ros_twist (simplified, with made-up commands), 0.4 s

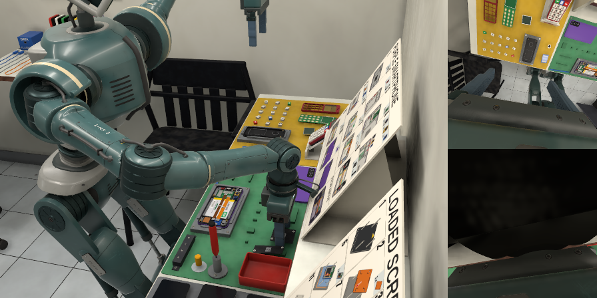R 531 -148 18, 0 0 -100, -1 -100 0, 57. L 365 337 320, 0 0 -100, 0 -100 0, 110. Base. Camera 698 -992 759, -28 81 -51, 95 29 -7

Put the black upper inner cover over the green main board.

right_twist: {linear: {x: 0.000, y: 0.000, z: 0.000}, angular: {x: 0.00, y: 0.00, z: 0.00}}
right_gripper: {position: 0.051}
left_twist: {linear: {x: 0.000, y: 0.000, z: 0.000}, angular: {x: 0.00, y: 0.00, z: 0.00}}
left_gripper: {position: 0.110}
cmd_vel: {linear: {x: 0.000, y: 0.000}, angular: {z: 0.000}}
